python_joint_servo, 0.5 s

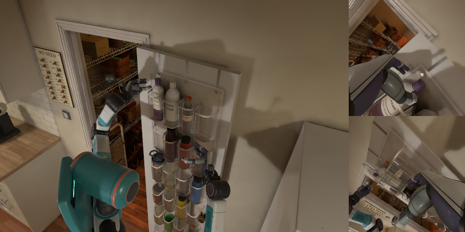R joints 62 11 -30 105 95 -58 72, 410 132 1677, -61 79 0, 79 61 0, 93, tips 15 -10 122, 21 103 119, 4 105 123, -13 105 119, -28 102 98. L joints 133 92 -64 125 43 -100 128, 300 520 1847, 99 13 0, 13 -99 0, 60, tips 15 -10 122, 24 -85 123, 6 -85 123, -9 -31 79, -19 -33 70. Torso joints 751. Camera 87 -592 2395, 26 79 -55, 95 -30 2
right.servo_j([1.082, 0.200, -0.525, 1.827, 1.658, -1.020, 1.255])
right.gripper.move(0.093)
right.move_thumb(0.015, -0.010, 0.122)
right.move_index(0.021, 0.103, 0.119)
right.move_middle(0.004, 0.105, 0.123)
right.move_ring(-0.013, 0.105, 0.119)
right.move_little(-0.028, 0.102, 0.098)
left.servo_j([2.326, 1.603, -1.114, 2.188, 0.756, -1.748, 2.229])
left.gripper.move(0.060)
left.move_thumb(0.015, -0.010, 0.122)
left.move_index(0.024, -0.085, 0.123)
left.move_middle(0.006, -0.085, 0.123)
left.move_ring(-0.009, -0.031, 0.079)
left.move_little(-0.019, -0.033, 0.070)
torso.move(0.751)

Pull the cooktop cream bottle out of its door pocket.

right.servo_j([1.081, 0.203, -0.525, 1.840, 1.653, -1.017, 1.265])
left.servo_j([2.233, 1.535, -1.159, 2.084, 0.672, -1.645, 2.281])
left.gripper.move(0.051)
left.move_thumb(0.015, -0.014, 0.122)
left.move_index(0.024, -0.081, 0.123)
left.move_middle(0.006, -0.078, 0.123)
left.move_ring(-0.009, -0.031, 0.078)
left.move_little(-0.018, -0.032, 0.071)
